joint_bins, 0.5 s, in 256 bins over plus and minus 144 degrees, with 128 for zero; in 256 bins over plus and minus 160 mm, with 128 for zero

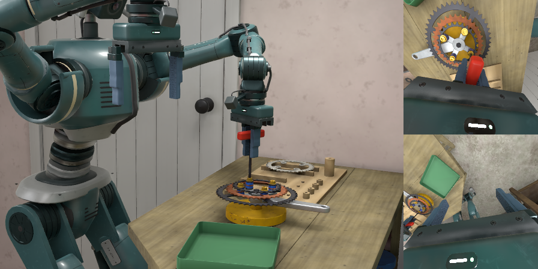R joints 145 58 -126 83 -64 107 -137, 435 -400 1206, 0 1 -100, -39 -92 0, 110. L joints 110 26 -108 99 107 -78 -50, 448 79 1008, 0 0 -100, -88 48 0, 18. Torso joints 404. Base. Camera 945 -1261 1339, -42 89 -20, 90 43 1

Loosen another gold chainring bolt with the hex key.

128 128 128 128 128 128 128 255 131 127 125 128 130 131 173 0 128 128 128 128
